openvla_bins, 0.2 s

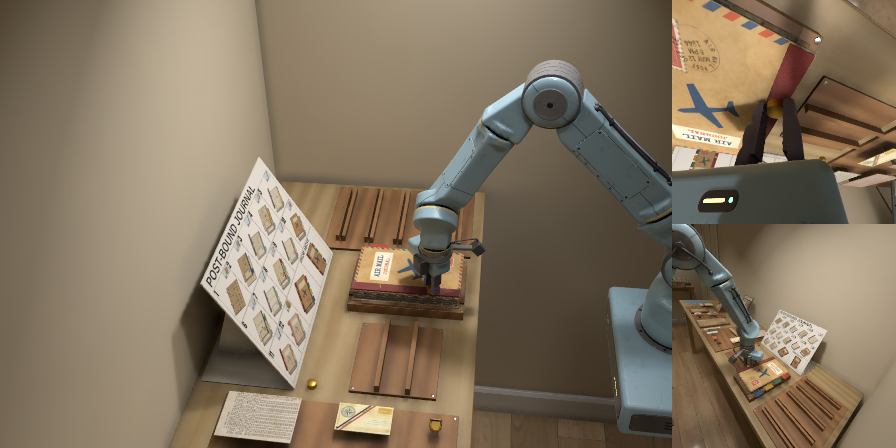R 205 132 1741, 5 80 60, 44 52 -73, 18. Base. Camera 1240, -5 -79 -61

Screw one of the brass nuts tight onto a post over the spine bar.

125 129 127 133 201 182 0 128 128 128
